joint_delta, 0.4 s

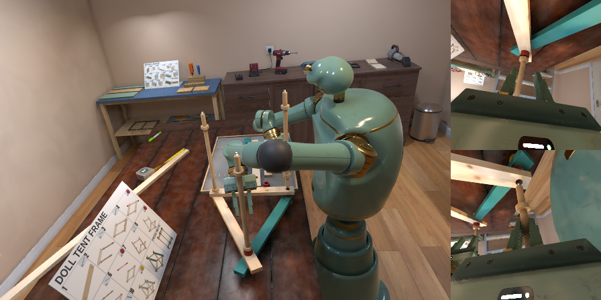R joints 72 16 -61 123 -112 92 134, 266 78 185, -35 61 -71, -87 -50 0, 15. L joints 125 34 -126 110 -139 141 -68, 422 314 159, -12 71 -70, -98 -18 -1, 34. Torso joints 339. Base. Camera 320 1083 825, 15 -87 -48, -99 -11 -12

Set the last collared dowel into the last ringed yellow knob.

R488505489503491491495486 B500500500
